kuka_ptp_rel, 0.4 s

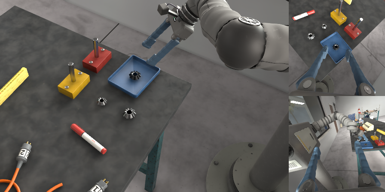R joints 15 31 32 128 -92 120 -63, 323 -229 1182, 3 99 -11, 99 -4 -10, 124. L joints 102 26 -113 107 -151 98 84, 609 137 965, 55 26 -80, 44 -90 1, 64. Camera 443 907 1724, 14 -61 -78, -96 -27 4

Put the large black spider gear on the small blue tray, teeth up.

L: PTP_REL {A1 3.03, A2 -0.38, A3 0.22, A4 2.31, A5 2.17, A6 1.60, A7 0.48}
